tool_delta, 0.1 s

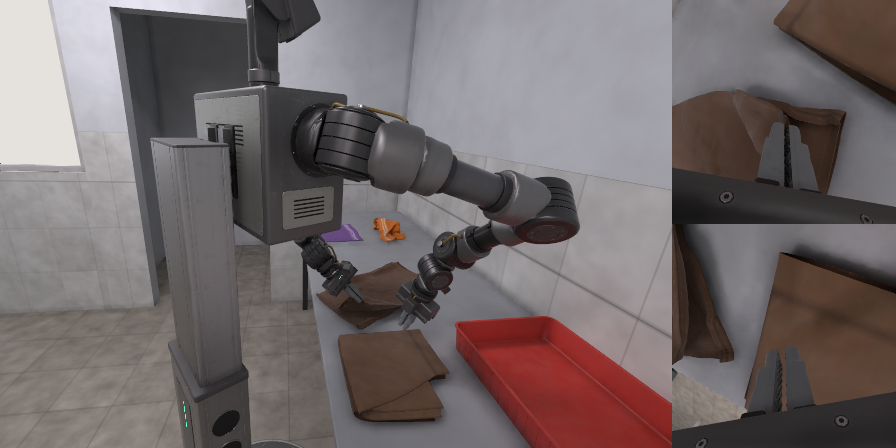R 222 551 802, -23 94 26, 62 34 -71, 6. L 96 544 927, 68 73 5, -61 60 -52, 3. Base. Camera 638, 1 30 95, 100 -4 0

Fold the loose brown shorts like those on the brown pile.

R500500500500500500502 L498498497506500503499 B500500500
